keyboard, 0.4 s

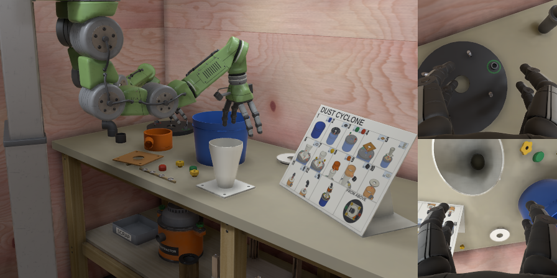R 110 400 1618, 10 99 9, -53 -2 85, 126, tips 18 -74 147, 18 74 147, -18 74 147, -18 -74 147. L -144 517 2263, 54 82 20, 35 0 -94, 111, tips 18 64 147, 18 -63 147, -18 -63 147, -18 64 147. Base. Camera 594, 0 27 96, 100 0 0

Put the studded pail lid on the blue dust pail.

L> f29 s4
